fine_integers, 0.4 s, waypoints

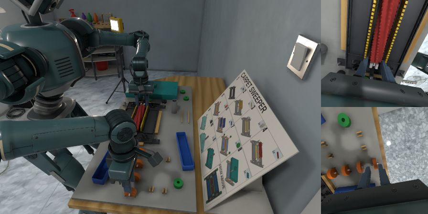R 424 -351 70, 0 0 -100, -1 -100 0, 23. L 371 91 44, 0 0 -100, -100 0 0, 35. Base. Camera 553 -662 543, -10 83 -55, 99 12 0
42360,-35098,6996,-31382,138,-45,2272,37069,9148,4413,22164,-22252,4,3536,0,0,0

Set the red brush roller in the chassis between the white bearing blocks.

42417,-35161,6995,-31408,205,-64,2272,37069,9148,4013,22219,-22233,9,42,-67,-8,-1
